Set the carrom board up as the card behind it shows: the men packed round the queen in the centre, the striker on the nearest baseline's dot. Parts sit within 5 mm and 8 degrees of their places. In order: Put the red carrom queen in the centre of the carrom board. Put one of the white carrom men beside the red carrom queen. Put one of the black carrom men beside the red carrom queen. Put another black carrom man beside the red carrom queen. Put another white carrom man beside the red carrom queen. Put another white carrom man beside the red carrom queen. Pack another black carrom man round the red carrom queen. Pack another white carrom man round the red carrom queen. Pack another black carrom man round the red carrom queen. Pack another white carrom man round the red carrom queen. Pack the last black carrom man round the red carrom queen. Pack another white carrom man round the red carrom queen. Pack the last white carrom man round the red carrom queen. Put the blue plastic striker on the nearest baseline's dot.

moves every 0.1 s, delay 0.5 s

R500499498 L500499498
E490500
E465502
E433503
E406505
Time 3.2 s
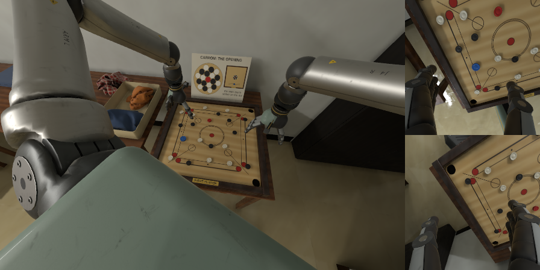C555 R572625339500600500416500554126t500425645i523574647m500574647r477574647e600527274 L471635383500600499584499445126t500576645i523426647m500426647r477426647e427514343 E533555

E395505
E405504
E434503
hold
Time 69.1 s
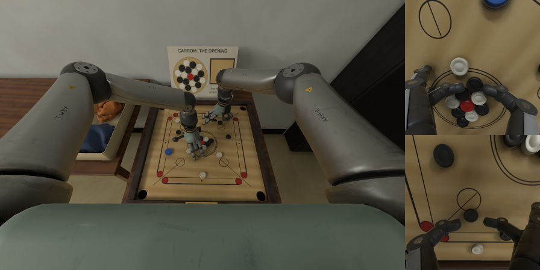C557 R529664383499600500400499492037t500471629i523602630m500526631r477603629e561556324 L489666341503600493458507591033t500527629i523416642m500477630r477418643e428552323 E500557

Rt500498500m500499500 L471497550502463501500r500498498
R500500499t500498499i500499501m500496498r500499501 L470499552502461502500i500499499e507508500
Rt500500498i500495504m500492496r500495504 L470500551502462502500r500499499e515508503
R501499498t500503498i500494505m500491496r500494505 L473506545501467502500r500498498
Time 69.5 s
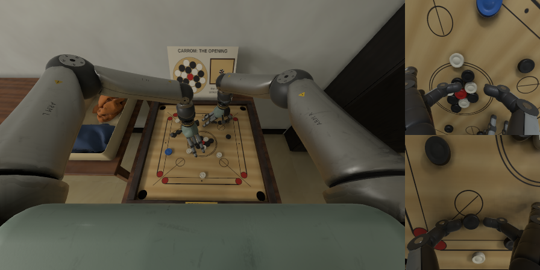C557 R529668383499600500400499492031t500474629i523602630m500523631r477603629e560559324 L485658348503600495443506582037t500528629i523400631m500474631r477401632e424549322 E500557

R501497498i500494505m500493497r500494505 L478512536501473502500
R501491498t500506498i500494505m500492498r500494505 L486511524501481502500r500496497
R501485497i500494505r500494505 L493507513501489501500
R499480493501498500500i500493505r500493505 L497503505r500497497
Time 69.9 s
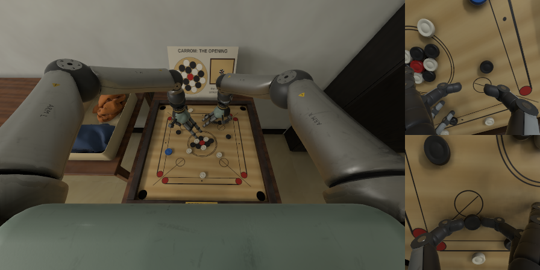C557 R529668383499600500400499492027t500476629i523602630m500521631r477602629e560559324 L472658370503600499408503539037t500528629i523398629m500474631r477401632e426552322 E500557

R496477487500495500500t500507497i500494504r500493504 Lr500499499
R492480475500492501500 L500499498501500500500
R488485464500488502500i500497502r500495503
R485492453499483502500i500496502r500493504
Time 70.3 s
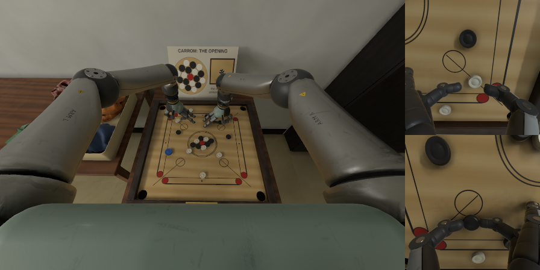C557 R529666382499600500400499492024t500476629i523595636m500518630r477595635e562556324 L463662384501600499400501504037t500528629i523398629m500474631r477399631e435559323 E500557

R481497444499480502500
R480500441499479502500
R480500443498479502500i500497502r500497501
R483507449498481502500
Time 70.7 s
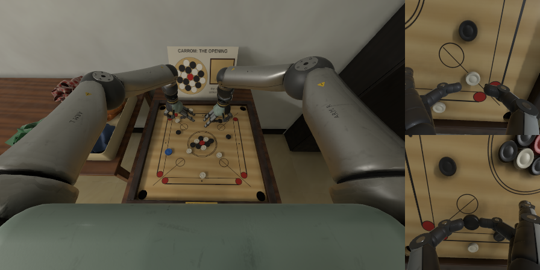C557 R526658375498600501402499482024t500476629i523588640m500518630r477587640e571548323 L463663385501600500400501501037t500528629i523398629m500474631r477397629e435559323 E500557

R486513458499485502500
R490513471499490501500i500499500r500498501e494507502
R494508482499494501500i500501499e493502501
R498503492499497500500e497503501
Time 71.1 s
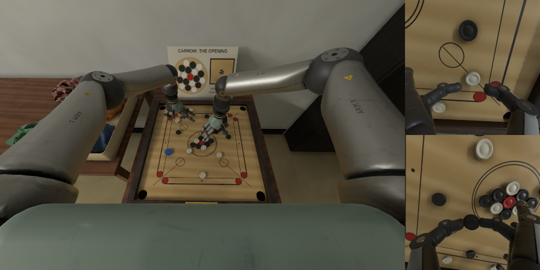C557 R518657351496600499411496454024t500476629i523584642m500518630r477581644e577545323 L463663386501600500400501501037t500528629i523398629m500474631r477397629e435559323 E500557

R499500497i500498501e499503501
Re499501501
hold
hold
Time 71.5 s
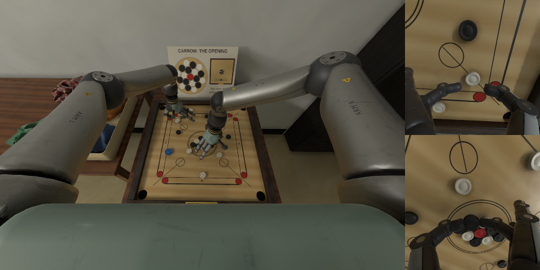C557 R512661336494600497422493437024t500476629i523582644m500518630r477579645e576547323 L463663386501600500400501501037t500528629i523398629m500474631r477397629e435559323 E500557

hold
hold
hold
L500499497
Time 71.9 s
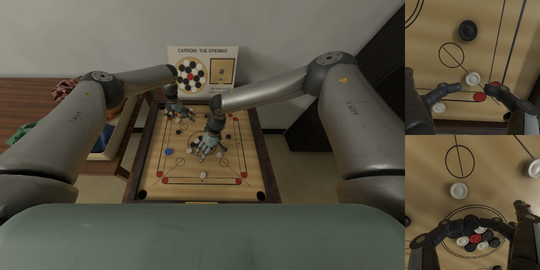C557 R512662334494600496423493436024t500476629i523581644m500518630r477578645e575547323 L463663386501600500400501501037t500528629i523398629m500474631r477397629e435559323 E500557

hold
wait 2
R500505500 L500506498
R499510500 L501514497
R497511501 L501515497
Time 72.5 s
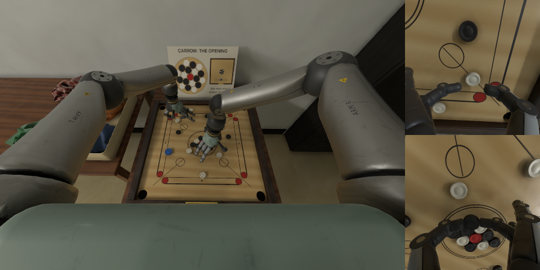C557 R512662334494600496423493436024t500476629i523580644m500518630r477578645e575547323 L463663385501600500400501501037t500528629i523398629m500474631r477397629e435559323 E500557

R497508503t500505497m500495499 L500509498t500498500m500502500
R498505502t500502499m500498500 L500505498t500494500m500505500
R499503500t500499500m500500499 L500502498t500491500m500508500
Rm500500499 Lt500491500m500505500
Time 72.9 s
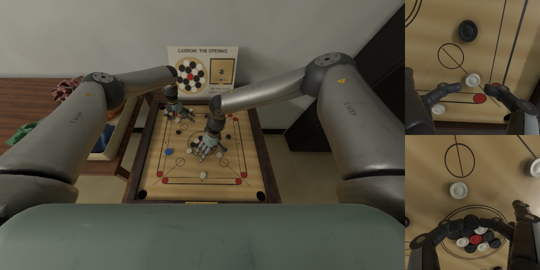C557 R512664335494600496423493436024t500476629i523580644m500518630r477578645e575549323 L463666385501600500400501501037t500528629i523398629m500474631r477397629e436562323 E500557

Rt500499500m500501499 Lt500502500m500501500
R500500499t500498500 Lt500502499i500501501m500503498r500501501
R500499499t500496500m500503500 Lt500500498i500504504m500507497r500506505
R501494499t500494500i500505497m500507500r500505497 Lt500497497i500506505m500508496
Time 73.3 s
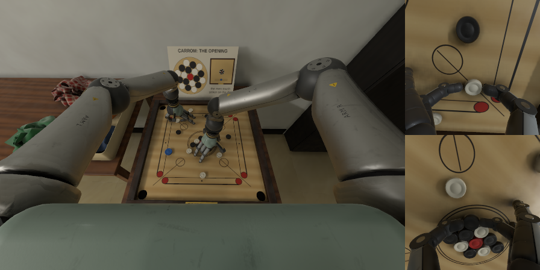C557 R511667336494600496424492436025t500476629i523580644m500519631r477579645e573551323 L463669385501600500400501501028t500524629i523398629m500478631r477397629e437564323 E500557

R502487499t500497500i500511493r500511494 L500497498i500506505m500507497r500506505
R504481498501498499500i500515491r500520487 L499491498t500495498i500506505m500507498r500506505
R509479497501495499500i500514491 L499485497i500506505r500506505
R517482497502490498500i500511491r500511492 L502480494500498500500t500494499i500507505r500507505
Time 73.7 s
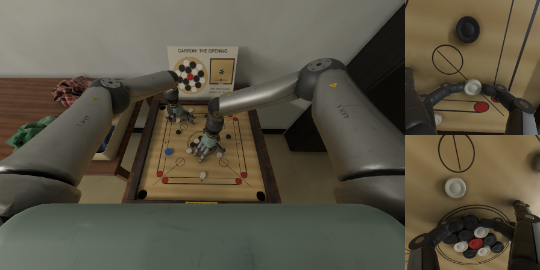C557 R511667336494600495423492436028t500474629i523580644m500520630r477579645e573551323 L463669385501600500400501501027t500524629i523398630m500480630r477399630e437564323 E500557

R524487496502485498500t500501500r500506495 L506477489500494500500t500494498i500507505m500507498r500507505
R527492496502483498500i500504496r500504497e513484496 L511479482500489499500t500494498
R526495496503484498500i500502498r500503498 L516485474500484499500i500505503r500505503
R520495496502488498500 L521491466500478498500
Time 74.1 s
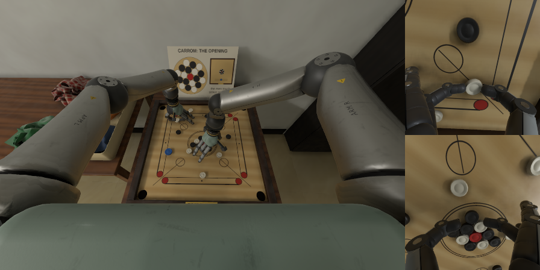C557 R513660335495600496426494433037t500471629i523595635m500526630r477595635e576546323 L463666385501600500400501501024t500524628i523405635m500482629r477405636e435561323 E500557

R512495497501493499500 L525497460500475497500
R505497499501496499500i500503498 L526499458501473497500i500503502r500502501e485508496
L526501458501473498500t500494497i500503502r500503501
R500499499500500500500i500504497 L523507464501477498500
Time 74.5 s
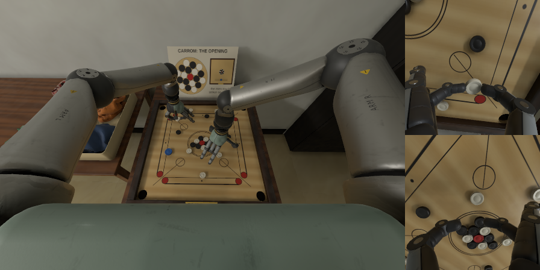C557 R524656334499600500444499417037t500472629i523597634m500526630r477602629e582539321 L467658378501600501401501484024t500523629i523412640m500482630r477412641e426557322 E500557

Ri500505496 L518514471501481498500i500500499r500503501
L513513480500486499500i500499499r500504502
L508508488500492499500i500500499r500505502
L503503494500497499500i500503502
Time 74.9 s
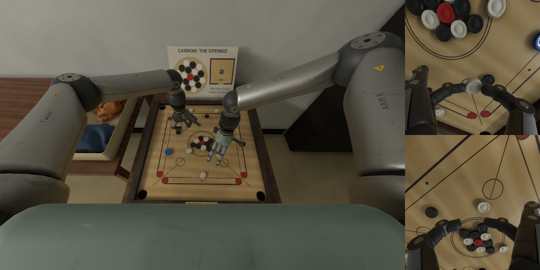C557 R527655334500600501450501414037t500472629i523598633m500526630r477603629e584537320 L479657360504600503415505448024t500523629i523416643m500482630r477416643e419560320 E500557

L500501497
Li500504502
Li500501500
hold
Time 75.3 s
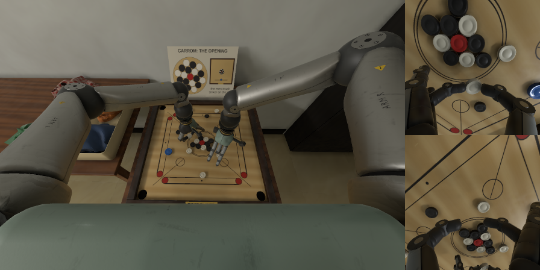C557 R527655334499600501450500414037t500472629i523602630m500526630r477603629e585537320 L485662352505600505428507431024t500523629i523416643m500482630r477421644e419566319 E500557

Li500501500
hold
hold
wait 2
L500499500
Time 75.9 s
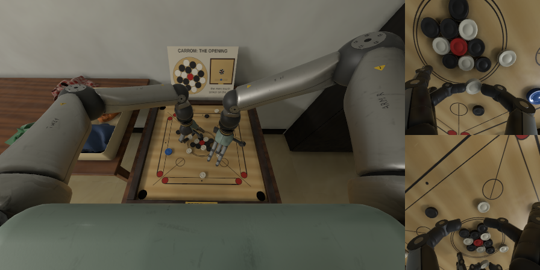C557 R527655334500600501450500414037t500472629i523603629m500526630r477603629e585537320 L485663351505600505429507430024t500523629i523421645m500482630r477423645e419566319 E500557

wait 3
L501504499
L503509498
L504511496
L504508495t500495498i500501500m500505499
L503505496t500498499i500501500m500502499
L502503497t500501500i500499500m500500499
